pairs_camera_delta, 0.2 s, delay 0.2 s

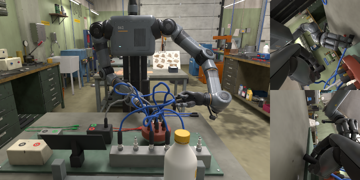R 108 188 927, 12 81 -57, 94 -28 -21, 17, tips 17 30 123, 25 64 125, 6 64 125, -13 40 66. L 196 68 856, -85 20 -48, 52 32 -79, 6, tips 16 -36 123, 25 -60 125, 6 -58 125, -14 -43 56. Base. Camera 473, -1 -96 -28

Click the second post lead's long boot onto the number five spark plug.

R: grip=-17 thumb thumb_x=+1 thumb_y=+8 thumb_z=-2 index index_x=+0 index_y=-5 index_z=-2 middle middle_x=+0 middle_y=-5 middle_z=-2 ring ring_x=+0 ring_y=+0 ring_z=+0 | L: position x=+0 y=+0 z=+0 rotation rx=+0.0 ry=+0.0 rz=+0.1 grip=-6 thumb thumb_x=+4 thumb_y=-25 thumb_z=-10 index index_x=-1 index_y=+16 index_z=-6 middle middle_x=+0 middle_y=+12 middle_z=-6 ring ring_x=+0 ring_y=+0 ring_z=+0 | base forward=+0 left=+0 turn_left=+0.0
